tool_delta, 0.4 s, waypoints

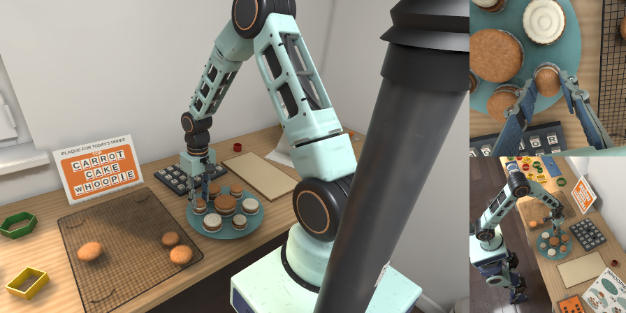R -100 587 720, -1 100 1, -69 0 -72, 38. Base. Camera 647, 2 50 86, 100 -3 0

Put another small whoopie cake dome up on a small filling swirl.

R500500501500500500517 B500500500
